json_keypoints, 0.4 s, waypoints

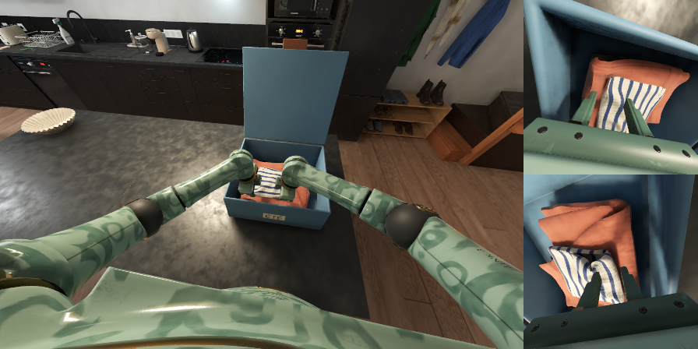R 500 -6 122, 26 10 -96, -97 -2 -26, 34. L 501 119 122, 26 -10 -96, 96 1 27, 48. Base. Head 10 50. Camera 91 13 714, 63 11 -77, 17 -99 0
{"right": {"points": [468.8, -18.2, 236.8, 526.1, -5.3, 128.7, 473.5, -6.2, 114.4]}, "left": {"points": [469.1, 131.4, 237.2, 533.7, 119.5, 131.1, 468.0, 118.8, 113.1]}, "base": [0.0, 0.0, 0.000], "head": [0.172, 0.872]}

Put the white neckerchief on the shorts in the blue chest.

{"right": {"points": [475.1, -31.0, 285.2, 544.1, -19.4, 179.9, 467.3, -20.3, 159.5]}, "left": {"points": [474.2, 142.6, 285.4, 544.5, 132.3, 180.8, 467.4, 131.0, 159.6]}, "base": [0.1, -0.2, 0.000]}
